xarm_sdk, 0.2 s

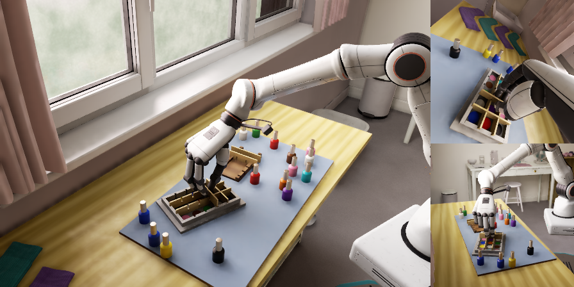R 522 438 66, -3 7 -100, 0 100 7, 7, tips 21 52 176, 34 80 178, 9 80 177, -14 60 80, -31 60 72. Camera -210 923 782, 69 -48 -54, -55 -83 3
arm.set_servo_cartesian([522.3, 438.0, 65.7, 176.1, -1.9, 179.9])
arm.set_gripper_position(44)
arm.move_thumb(21.2, 52.1, 175.8)
arm.move_index(33.6, 80.3, 177.9)
arm.move_middle(9.1, 80.5, 177.5)
arm.move_ring(-14.3, 60.1, 80.0)
arm.move_little(-31.2, 59.7, 72.1)

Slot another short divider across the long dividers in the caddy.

arm.set_servo_cartesian([522.2, 437.8, 71.5, 176.1, -1.9, 179.9])
arm.set_gripper_position(40)
arm.move_thumb(21.2, 53.1, 176.1)
arm.move_index(33.6, 79.6, 178.0)
arm.move_middle(9.1, 80.8, 177.6)
arm.move_ring(-13.8, 59.7, 80.6)
arm.move_little(-32.2, 59.7, 72.1)
